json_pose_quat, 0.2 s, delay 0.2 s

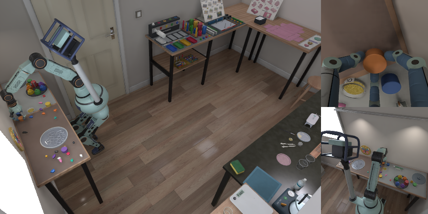R 493 49 23, 1 0 -100, 55 -84 0, 40, tips 0 -27 147, 25 15 147, -23 14 147. Base. Camera 294 1712 1411, -42 -56 -71, -80 59 1
{"arm": {"position": [0.493, 0.049, 0.023], "rotation": [0.000, 0.958, 0.287, 0.004], "gripper": 0.040, "thumb": [0.000, -0.027, 0.147], "index": [0.025, 0.015, 0.147], "middle": [-0.023, 0.014, 0.147]}, "base": [0.000, 0.000, 0.000]}

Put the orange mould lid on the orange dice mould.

{"arm": {"position": [0.489, 0.040, 0.046], "gripper": 0.023, "thumb": [0.000, -0.022, 0.145], "index": [0.019, 0.011, 0.144], "middle": [-0.016, 0.009, 0.144]}}
